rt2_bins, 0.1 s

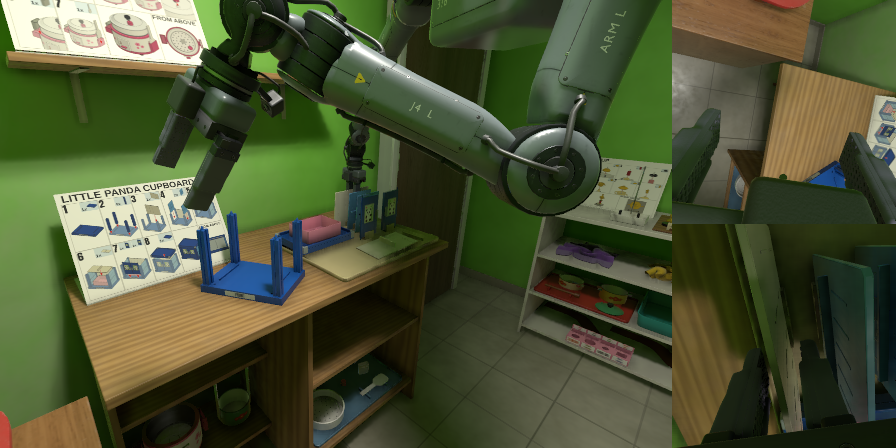R 54 -785 127, 2 -4 -100, -52 86 -4, 26. L 524 127 410, 49 -11 -86, 47 -80 37, 94. Base. Camera 424 587 500, -20 -92 -33, -98 21 2

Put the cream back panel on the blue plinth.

0 128 128 128 128 128 128 254 128 128 128 128 128 128 0 128 128 128
